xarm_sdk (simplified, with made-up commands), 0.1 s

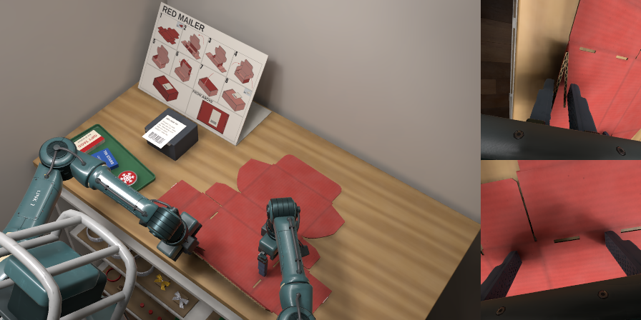R 578 -106 795, 0 0 -100, -100 0 0, 110. L 442 73 836, 37 0 -93, 93 -1 37, 19. Base. Camera -123 -514 2141, 51 39 -76, 62 -78 1
right.set_servo_cartesian([577.5, -105.6, 794.9, 180.0, 0.1, -89.7])
right.set_gripper_position(846)
left.set_servo_cartesian([441.8, 72.9, 835.5, 158.3, -0.3, 89.3])
left.set_gripper_position(149)
base.move(0.0, 0.0, 0.0)

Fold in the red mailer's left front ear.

right.set_servo_cartesian([576.0, -105.3, 785.9, 179.5, 0.2, -89.9])
right.set_gripper_position(850)
left.set_servo_cartesian([440.6, 74.4, 852.5, 158.7, -0.3, 89.2])
left.set_gripper_position(244)
